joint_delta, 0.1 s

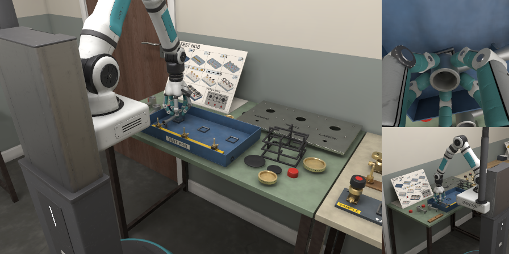R joints -10 30 122 0 28 -98, 487 74 54, -1 0 -100, -32 95 0, 35, tips 0 -26 146, 24 -8 147, 15 20 147, -15 21 147, -25 -8 147. Torso joints 695. Base. Camera -418 -760 632, 68 57 -47, 63 -77 -3

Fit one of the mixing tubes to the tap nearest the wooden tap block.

R500501500500499500504t500497500i502499500m501502500r498502500l498499500 B500500500
